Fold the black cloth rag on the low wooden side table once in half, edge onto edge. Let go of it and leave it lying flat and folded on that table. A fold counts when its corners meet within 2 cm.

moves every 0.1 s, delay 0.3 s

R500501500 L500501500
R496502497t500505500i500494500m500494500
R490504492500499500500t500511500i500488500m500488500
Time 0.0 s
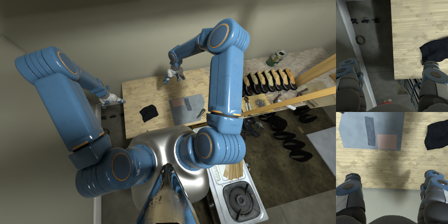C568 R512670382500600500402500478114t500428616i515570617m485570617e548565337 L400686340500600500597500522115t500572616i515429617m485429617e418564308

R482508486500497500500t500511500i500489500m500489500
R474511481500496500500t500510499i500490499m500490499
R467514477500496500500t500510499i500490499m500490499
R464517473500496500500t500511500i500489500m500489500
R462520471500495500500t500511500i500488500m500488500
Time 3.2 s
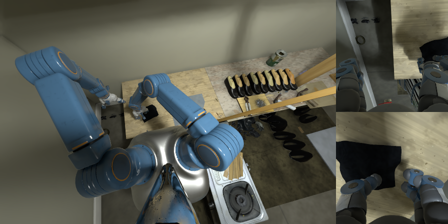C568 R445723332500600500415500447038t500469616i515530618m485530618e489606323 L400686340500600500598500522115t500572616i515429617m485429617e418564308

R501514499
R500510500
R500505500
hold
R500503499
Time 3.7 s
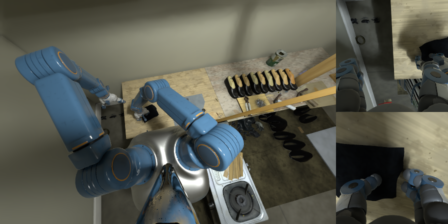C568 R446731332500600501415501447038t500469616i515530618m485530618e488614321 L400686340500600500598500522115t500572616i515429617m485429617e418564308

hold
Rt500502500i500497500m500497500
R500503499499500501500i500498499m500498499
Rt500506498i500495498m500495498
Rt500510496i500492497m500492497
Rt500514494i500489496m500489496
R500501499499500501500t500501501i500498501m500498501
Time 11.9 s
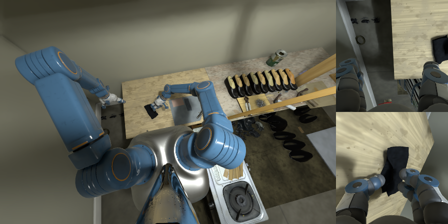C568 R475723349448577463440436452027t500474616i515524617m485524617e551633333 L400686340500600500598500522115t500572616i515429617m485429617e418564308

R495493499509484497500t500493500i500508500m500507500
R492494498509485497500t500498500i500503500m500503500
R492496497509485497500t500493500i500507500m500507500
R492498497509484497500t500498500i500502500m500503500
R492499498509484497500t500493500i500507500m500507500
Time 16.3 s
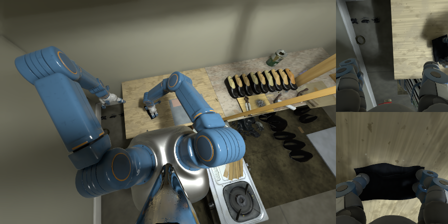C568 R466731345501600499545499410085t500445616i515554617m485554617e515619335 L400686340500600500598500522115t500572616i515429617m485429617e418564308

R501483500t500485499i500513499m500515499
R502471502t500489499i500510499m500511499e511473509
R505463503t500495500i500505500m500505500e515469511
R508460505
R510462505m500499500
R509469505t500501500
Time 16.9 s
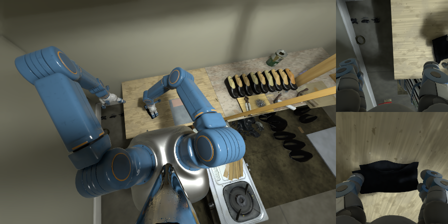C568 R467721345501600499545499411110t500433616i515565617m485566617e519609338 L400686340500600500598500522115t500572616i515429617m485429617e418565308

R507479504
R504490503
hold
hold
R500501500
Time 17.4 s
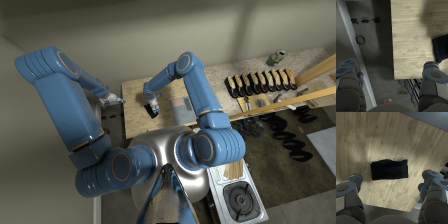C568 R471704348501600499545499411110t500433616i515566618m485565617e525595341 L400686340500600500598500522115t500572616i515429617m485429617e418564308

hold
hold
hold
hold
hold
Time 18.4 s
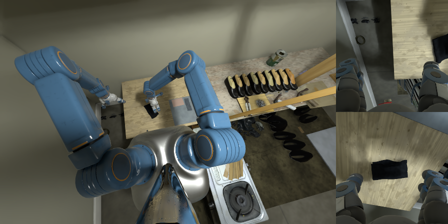C568 R472704348501600499545499411109t500433616i515566618m485565617e525596341 L400686340500600500598500522115t500572616i515429617m485429617e418564308

done
